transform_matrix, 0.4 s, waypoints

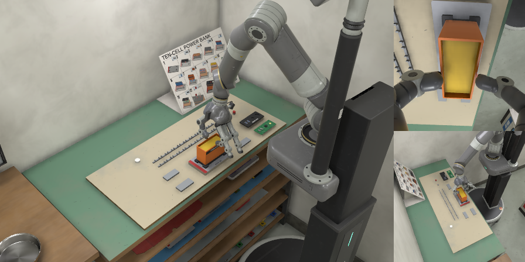R 428 180 116, -2 22 -98, -99 -11 0, 43, tips 0 -34 158, 30 124 157, 0 32 160, -30 125 157. Base. Camera -597 1073 1278, 61 -48 -63, -63 -78 0
matrix: 0.104 -0.994 -0.019 0.428 -0.971 -0.105 0.215 0.180 -0.216 -0.004 -0.976 0.116; gripper: 0.043; thumb: 0.000 -0.034 0.158; index: 0.030 0.124 0.157; middle: 0.000 0.032 0.160; ring: -0.030 0.125 0.157
base: 0.000 0.000 0.000

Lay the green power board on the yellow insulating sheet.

matrix: 0.104 -0.994 -0.015 0.429 -0.976 -0.105 0.192 0.158 -0.193 -0.005 -0.981 0.141; gripper: 0.029; thumb: 0.000 -0.023 0.158; middle: 0.000 0.024 0.160; ring: -0.030 0.124 0.157
